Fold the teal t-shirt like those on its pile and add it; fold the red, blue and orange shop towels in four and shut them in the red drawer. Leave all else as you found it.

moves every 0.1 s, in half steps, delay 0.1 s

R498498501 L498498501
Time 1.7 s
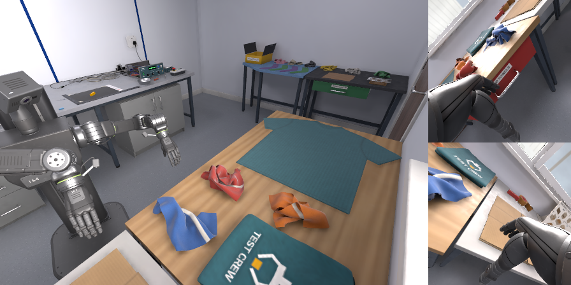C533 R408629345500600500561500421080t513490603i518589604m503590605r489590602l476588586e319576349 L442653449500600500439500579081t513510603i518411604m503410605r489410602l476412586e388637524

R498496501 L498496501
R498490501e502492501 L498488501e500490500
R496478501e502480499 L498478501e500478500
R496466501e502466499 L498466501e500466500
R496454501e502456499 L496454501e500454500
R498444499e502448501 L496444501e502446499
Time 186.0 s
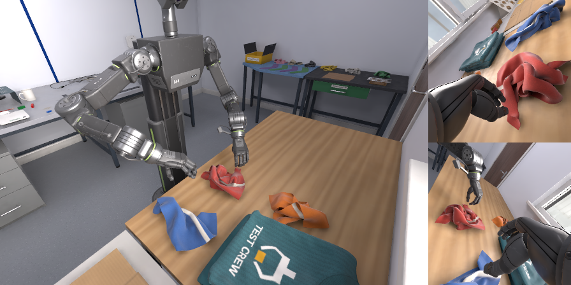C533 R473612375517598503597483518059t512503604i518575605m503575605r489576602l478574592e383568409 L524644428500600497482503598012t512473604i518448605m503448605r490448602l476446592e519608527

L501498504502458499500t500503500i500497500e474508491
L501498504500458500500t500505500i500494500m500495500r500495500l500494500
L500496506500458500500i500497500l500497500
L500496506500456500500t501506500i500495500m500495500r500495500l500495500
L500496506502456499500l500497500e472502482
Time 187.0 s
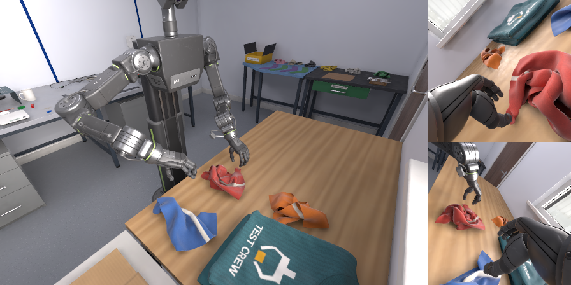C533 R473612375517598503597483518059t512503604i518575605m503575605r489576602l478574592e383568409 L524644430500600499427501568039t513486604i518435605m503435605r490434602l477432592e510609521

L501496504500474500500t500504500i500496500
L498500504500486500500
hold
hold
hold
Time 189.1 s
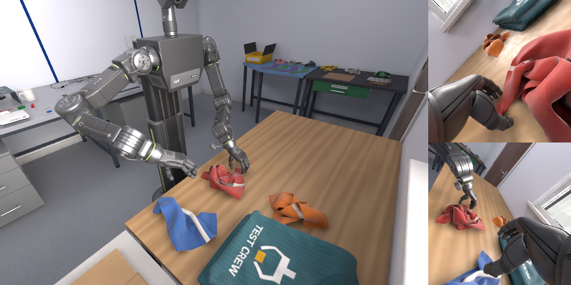C533 R473612375517598503597483518059t512503604i518575605m503575605r489576602l478574592e383568409 L525655430501600500419500559046t513490604i518432605m503431605r490432602l477430592e512608520

Lt501484498i500508499m500504499
Lt501481497i500510499m500506499l500503500
Lt501485497i500509499m500507499r500504500l500504500
Lt500494499m500505500r500505500l500505500
Lt500497500i500505500m500505500r500506500l500506500
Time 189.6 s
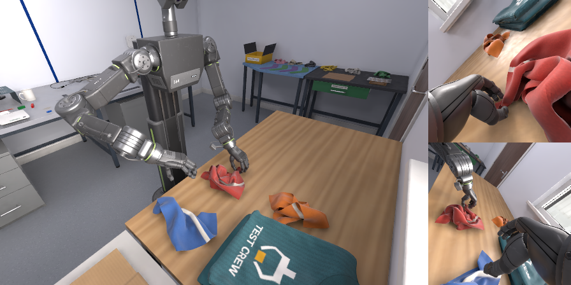C533 R473612375517598503597483518059t512503604i518575605m503575605r489576602l478574592e383568409 L525655430501600500419500559018t514470601i518442604m503438604r490439602l477437592e511608520

Lt499502501i500502500r500505500l500505500
Lt500499500i500503500m500504500r500505500l500504500
Lt500501501i500502500m500502500l500503500
Lt500496499i500504499m500503500r500503500l500503500
Lt501492498i499506499m500504500
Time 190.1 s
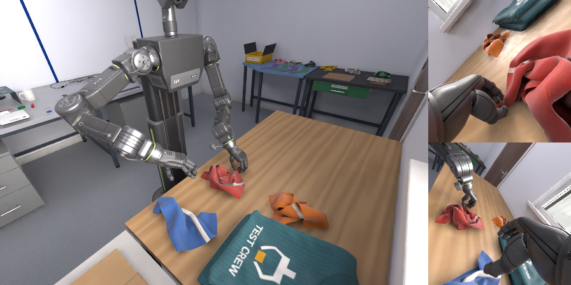C533 R473612375517598503597483518059t512503604i518575605m503575605r489576602l478574592e383568409 L525655430501600500419501559014t513470602i518445605m503443604r490446602l477444592e511608520

Lt501491497i499507498r500502500l500502500
Lt501492498i500506499m500504500r500502500l500502500
Lt500494498i500505499m500503499r500503500l500503500
Li500505499m500503499
Lt501494498i500506498m500503499r500503500l500503500
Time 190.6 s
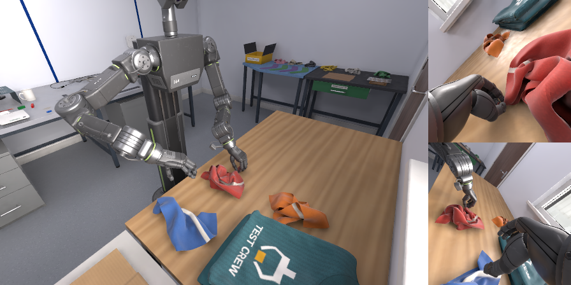C533 R473612375517598503597483518059t512503604i518575605m503575605r489576602l478574592e383568409 L525655430501600500419500559001t514463601i517450604m503449604r490450602l477449592e511608520

hold
hold
Lt501493498i499507499m500502500r500501500l500501500
hold
Li500507498m500502500r500501500l500501500
Lt501491496i500508497m501503499r500502500l500502500
Lr500502500l500502500
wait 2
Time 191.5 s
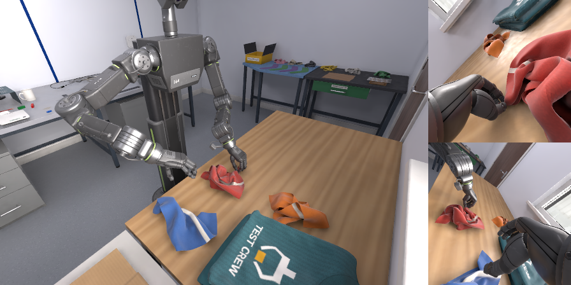C533 R473612375517598503597483518059t512503604i518575605m503575605r489576602l478574592e383568409 L525655430501600500419501559000t514463602i518451605m504452604r490455603l477453592e511608520

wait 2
L502492506
L504482507500502500500
L509474511500504500500i499509497
L510470512
L513468515500504500500
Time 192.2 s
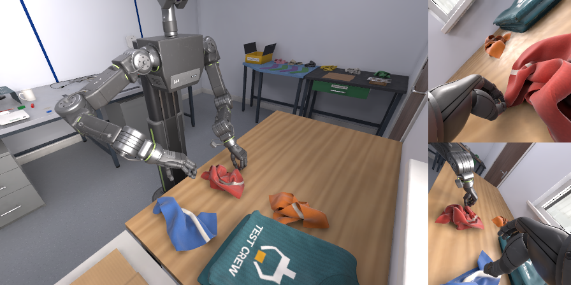C533 R473612375517598503597483518059t512503604i518575605m503575605r489576602l478574592e383568409 L526652431501600500420500561000t514463602i517451605m504453603r490455603l477453592e513608522

L513466515500504500500r500501500
L515464518499506498500l500501500
L517462520495508497500
L518462524493508495500
L519460526494508492500
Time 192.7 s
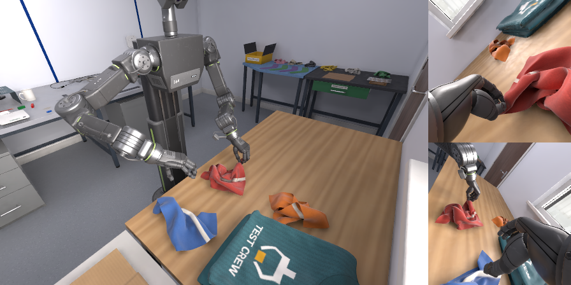C533 R473612375517598503597483518059t512503604i518575605m503575605r489576602l478574592e383568409 L529644434502600498423503564000t514463602i517451605m504453603r490456603l477454592e517608527

L523458528494510492500
L526458528494510492500e534494534
L530456532494510492500
L531456534494508492500
L534454537494508492500
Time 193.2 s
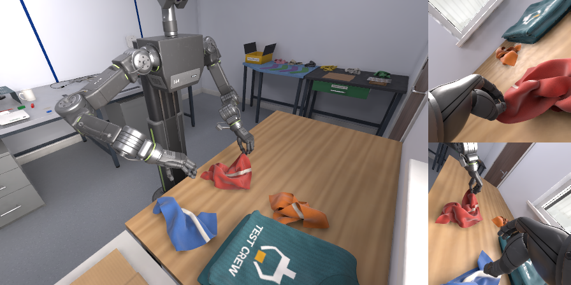C533 R473612375517598503597483518059t512503604i518575605m503575605r489576602l478574592e383568409 L534636440507600493428510568000t514463602i517451605m504453603r490456603l477454592e522608533

L535452539494508492500
L539450540494510492500
L540448542492510494500
L544448544492510494500
L547446547494508492500
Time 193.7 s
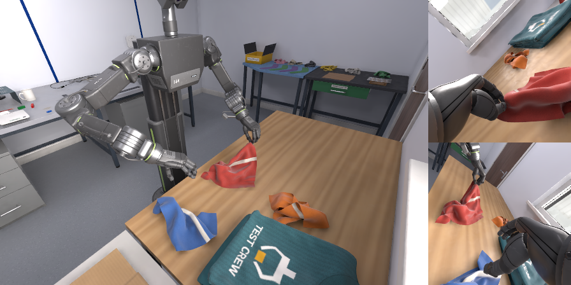C533 R473612375517598503597482518059t512503604i518575605m503575605r489576602l478574592e383568409 L542626447512598487433517572000t514463602i517451605m504453603r490456603l477454592e529606542

L550444550494508492500
L551442551494508492500e543468555
L552442553494510492500
L551444551495508494500
L535460539496506495500
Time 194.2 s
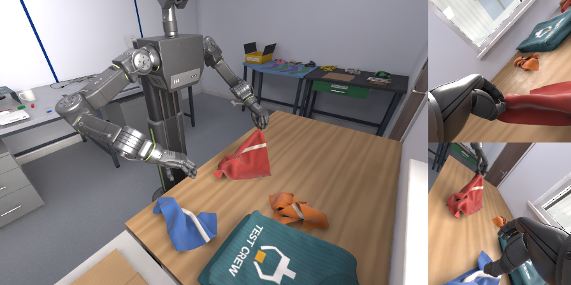C533 R473612375517598503597482518059t512503604i518575605m503575605r489576602l478574592e383568409 L553614457516597482439524576000t514463602i517451605m504453603r490456603l477454592e537600554

L518478521
hold
hold
hold
hold
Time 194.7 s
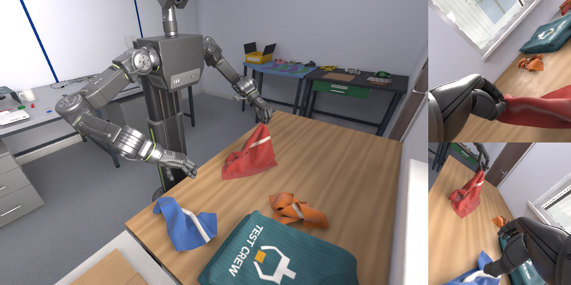C533 R473612375517598503597483518059t512503604i518575605m503575605r489576602l478574592e383568409 L557610460517597480441526576000t514463602i517451605m504453603r490456603l477454592e541597560

hold
hold
L501500504
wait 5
L498516528501504502500
L497534552503508503500
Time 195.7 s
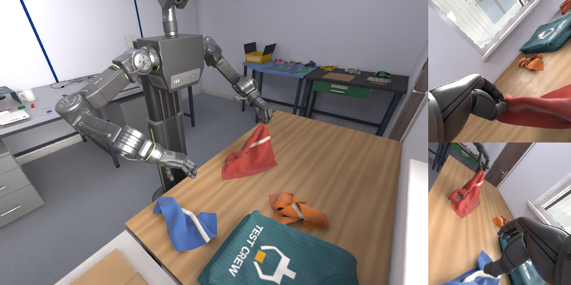C533 R473612375517598503597483518059t512503604i518575605m503575605r489576602l478574592e383568409 L557610461517597480441526577000t514463602i517451605m504453603r490456603l477454592e541597560

L495546572504510505500
L492548577504512505500
L491548576505512503500
L490546571505512503500
L486546567505512503500
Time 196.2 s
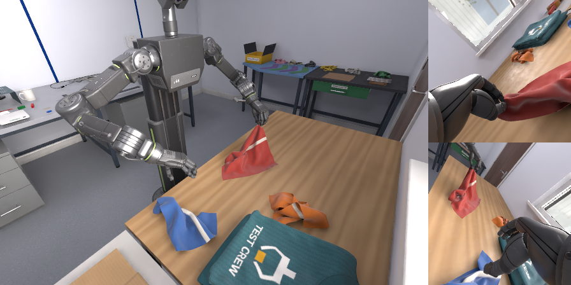C533 R473612375517598503597483518059t512503604i518575605m503575605r489576602l478574592e383568409 L555620475513597482447522582000t514463602i517451605m504453603r490456603l477454592e539593576

L485544563505512503500
L479542556505512503500
L476540552505512503500
L472540547507510505500
L469538544507508505500
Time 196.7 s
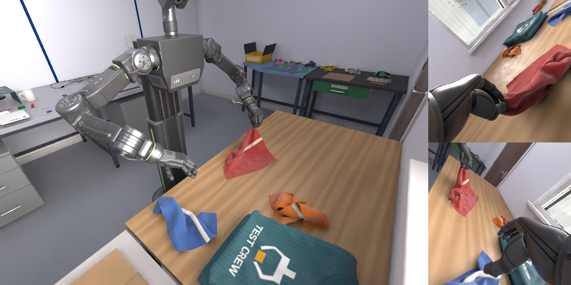C533 R473612375517598503597483518059t512503604i518575605m503575605r489576602l478574592e383568409 L551629487510598485454518587000t514463602i517451605m504453603r490456603l477454592e537586589

L467536541508506506500
L465534540509504505500
L466534537509504505500
L466534537509504505500
L464532535509506505500e497486515
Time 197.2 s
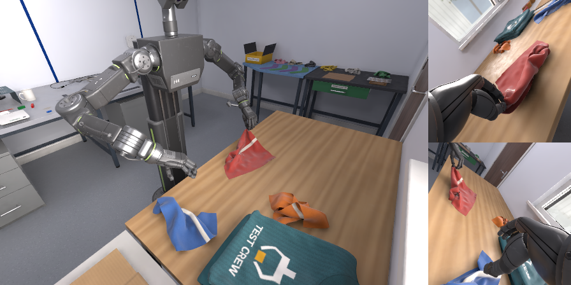C533 R473612375517598503597483518059t512503604i518575605m503575605r489576602l478574592e383568409 L544637496505599490457511589000t514463602i517451605m504453603r490456603l477454592e534583595

L466530537509506505500
L466528534509506505500
L466528534509504505500
L465526532508504504500
L466524531508504504500
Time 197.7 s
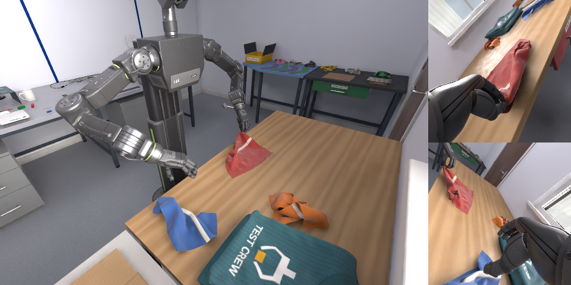C533 R473612375517598503597483518059t512503604i518575605m503575605r489576602l478574592e383568409 L537643503502600497460503592000t514463602i517451605m504453603r490456603l477454592e533581598

L474518522
hold
hold
L500500503
hold
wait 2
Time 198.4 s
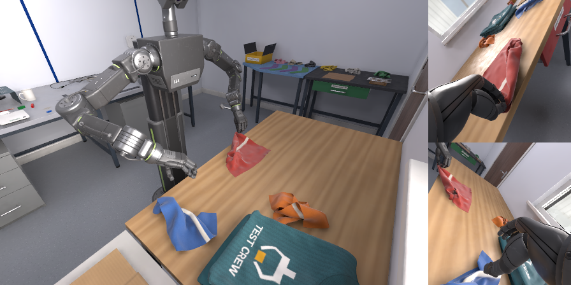C533 R473612375517598503597483518059t512503604i518575605m503575605r489576602l478574592e383568409 L533646506500600500461500592000t514463602i517451605m504453603r490456603l477454592e532580600

R506500510498506501500t500501500i500499500l499502499
R515500521500512503500t500502500m500499500r500499500 Li500509497m500501500
R522500529500516503500t500507500i500497500m500498500 Lt500495499i500506498m500500501r500498500l500498500
R524502532500518503500t500502500i500498500r500498500l499501500 L500500503t499504501i500501499m499497501r500494500l500494500
R525504533500518503500t500507500i500496500m500498500 Lt499513502i500495500m499492501r500493499l499491500
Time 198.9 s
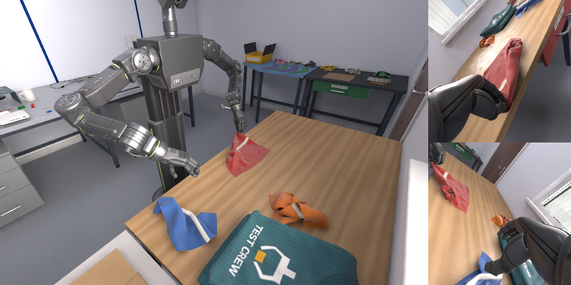C533 R475613378516599502598484511054t512507605i518573605m504574605r489575602l477573592e382567408 L533646506500600500461500592000t514463602i517451605m504453604r490455602l477453592e532580600

R525506533500518503500t500499500i500501500m499500500r500498500 L501500504t499511502i500498500m500495501r500494500l500494500
R527506535500518503500i500500499m500499500l500502499 L501500504t500513502i500492501m500493501r500491500l500493500
R525508536500518503500t500498500i500499500m500498500r500498500l500499500 L502500506t500505501i500497501m500497501r500495500l501496500
R527510535500518503500i500499500 Lt500508500i500492500m500493500r500492500l500492500
R528510537500518503500t500501500i500498500m500498500r500498500 L502498506t500501500i500498500m500498500r500498500l500498500
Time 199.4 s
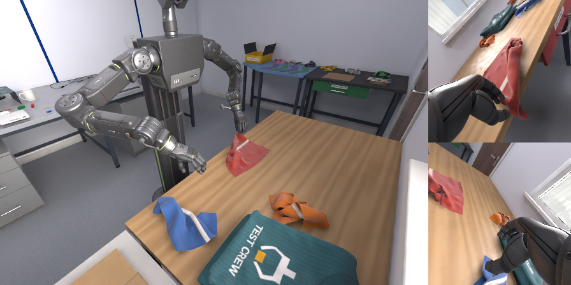C533 R482615385513599500599487497052t512507605i518571605m503572605r489572602l477571593e383568408 L534646507500600500461500592023t513478605i517443606m503443605r490443602l477441592e532580600

R529512538500518503500t500506500i500496500l500501499 L506490508500498500500t500506500i500494500m500494500r500494500l500494500
R529512538500518503500t500502500i500498500m500498500r500498500l500503499 L512480511500494500500t500502500i500498500m500498500r500498500l500498500
R531514540501518502500t500506500i500496500m500498500l499502499 L518468516500492500500t500507500i500493500m500493500r500493500l500493500
R529514538500518503500t500499500i500500501l499503499 L524458519500490500500t500502500i500499500m500499500r500499500l500498500
R531514540500518503500t500499500i500501500l499501499 L526460515500490500500t500506500i500494500m500494500r500494500l500494500
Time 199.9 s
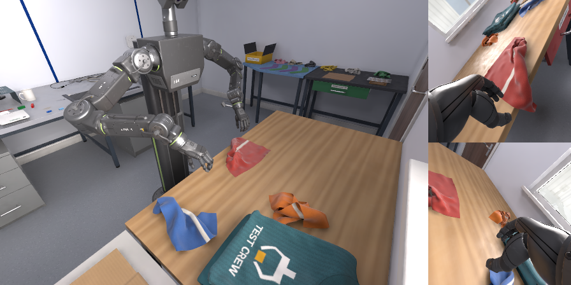C533 R488618393510599499598490483043t512512605i518567605m503569605r489570602l478570593e387576410 L537642509500600500458500591036t512485605i517436606m503436605r490436602l477434592e534575602

R531514540501520504500i500501500l499502499 L523466509500490500500t500505500
R532514541501522504500l499502499 L521478500500486500500
R533516543501524504500 L518488493500480500500m500498500r500498500
R535520541501526502500 L518496485500478500500
R536522543501526502500 L522500479500476500500
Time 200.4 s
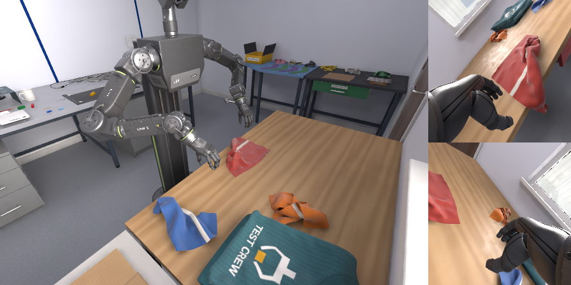C533 R495622402507600498594493467046t512510605i518569605m503569605r489570602l477568593e395587414 L542637509500600500447500585046t512490605i517432605m503431605r490431602l477430592e535574602

R536524543501528502500 L525500471500478500500
R539526543501528504500 L529502466499476498500
R539530543503528503500 L533502459499476498500
R540532545503526503500 L535504455499476498500
R541532546501526502500 L538504449500478500500
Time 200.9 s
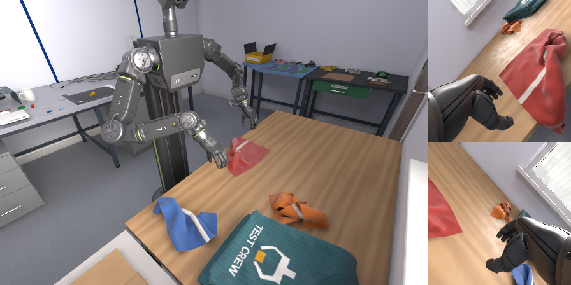C533 R503627409504600499587495450046t512510605i518569605m503569605r489570602l477568593e405597420 L547638503500600500435500576046t512490605i517432605m503431605r490431602l477430592e533582597

R544534546500526503500 L540506442500478500500
R544536546500526503500 L543508436500476500500
R544538546500526503500 L543510430499476498500
R546534545501524502500e562540568 L540510430499478498500
R540534542501524502500e567556629 L537512429500480497500
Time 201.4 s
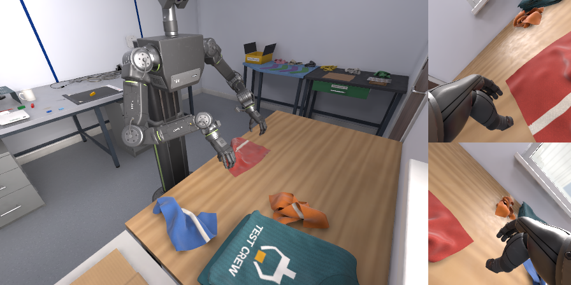C533 R512635419502600499576498435046t512510605i518569605m503569605r489570602l477568593e418607430 L557640489499600500423500563046t512490605i517432605m503431605r490431602l477430592e532595582

R538536542501524502500e566552643 L538514427500480497500
R537542544501524504500e563536625 L541516418499480498500
R533536540500522503500 L538516424499482498500
R523524525 L523510447
hold
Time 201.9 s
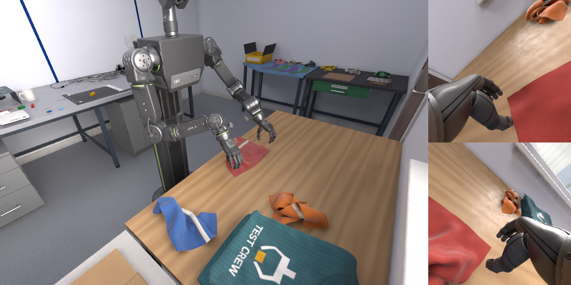C533 R521643428500600500563500422046t512510605i518569605m503569605r489570602l477568593e432615455 L566644472499600500414500551046t512490605i517432605m503431605r490431602l477430592e532603559

hold
R497498503500500500500
hold
hold
hold
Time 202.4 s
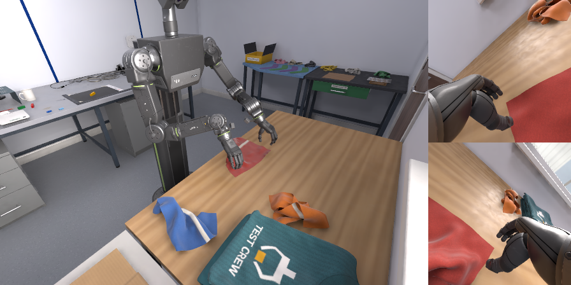C533 R521643429500600500562500422046t512510605i518569605m503569605r489570602l477568593e433615456 L566644472500600500414500551046t512490605i517432605m503431605r490431602l477430592e532603559

hold
L497498500
R496500498
hold
L499498498
hold
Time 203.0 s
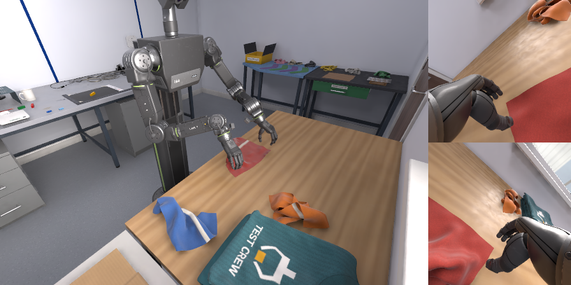C533 R521644428500600500562500422046t512510605i518569605m503569605r489570602l477568593e433615455 L566644471500600500414500551046t512490605i517432605m503431605r490431602l477430592e532604559

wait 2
R495516504 L497516503500502500500e503498503
R495532507 L497532505500504500500
R494542508 L497542505500508500500
R495540507 L497540505500508500500
R495536504 L497536503500506500500
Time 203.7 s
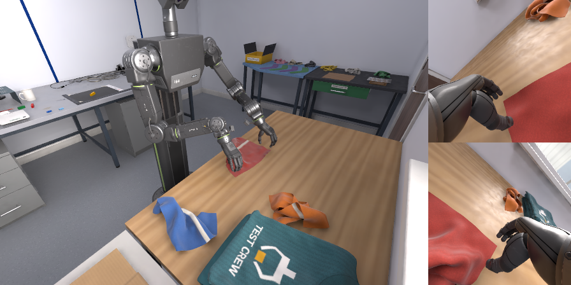C533 R521648429500600500562500422046t512510605i518569605m503569605r489570602l477568593e432616456 L566648472500600500415500553046t512490605i517432605m503431605r490431602l477430592e532604559

R497532503 L497532503
R498526501 L497526500
R498520501 L498520501
hold
R497504500
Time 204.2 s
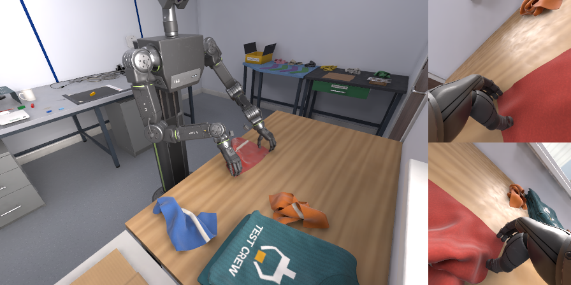C533 R521655429500600500562500422046t512510605i518569605m503569605r489570602l477568593e431616457 L566655472500600500416500555046t512490605i517432605m503432605r490431602l477430592e531604559

hold
Rt500502500i500498500m500498500r500497500l500505498 Lt500498500i500502500m500502500r500502500l500501500
Rt500506500i500497500r500494500l500499498 Lt501493500i500503500r500506500l500505500
Rt501514498i500493499m500497499l499496498 Lt501485498i500507499m500503499
Rt501520497i500490499m500495500r500496500 Lt501480497i500510499m500505500r500504500l500504500
